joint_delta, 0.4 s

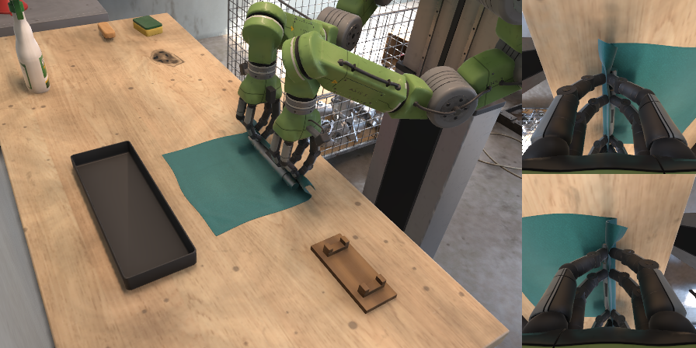R joints -20 -35 82 67 118 151 -42, 405 -80 47, 0 0 -100, -100 0 0, 0, tips 18 -7 148, 18 8 147, -18 5 148, -18 -8 148. L joints -22 -34 83 65 118 150 -41, 405 68 48, -1 0 -100, 100 0 -1, 0, tips 19 3 147, 18 -11 148, -18 -6 148, -18 8 148. Torso joints 748. Base. Camera 874 681 661, -41 -65 -64, -87 50 6

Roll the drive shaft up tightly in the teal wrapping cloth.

R508544464485518478510501t500531480i500457469m500458468r500542469 L509543465486517478509501t500470480i500543469m500542468r500458469 B500500500
